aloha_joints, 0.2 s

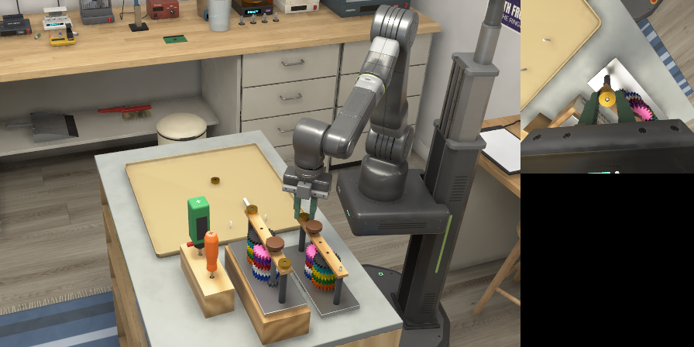R joints -55 29 81 1 70 169, 364 365 127, 0 0 -100, -92 40 0, 26. Torso joints 393. Base. Camera 657 1629 1084, -12 -83 -55, -99 12 3
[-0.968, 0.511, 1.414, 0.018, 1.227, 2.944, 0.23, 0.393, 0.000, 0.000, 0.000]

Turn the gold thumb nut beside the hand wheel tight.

[-0.969, 0.510, 1.414, 0.018, 1.228, 2.945, 0.36, 0.393, 0.000, 0.000, 0.000]
